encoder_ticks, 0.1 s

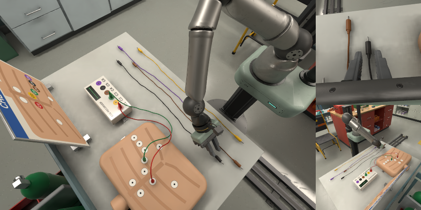R joints 53 59 52 117 4 30 73, 481 73 41, 2 72 -69, 100 -3 0, 21. Torso joints 535. Camera 766 24 741, -32 -32 -89, -74 67 2
2653,2721,2642,3381,2093,2389,2884,21,535

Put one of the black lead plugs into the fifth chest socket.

2624,2738,2633,3387,2098,2349,2888,20,535
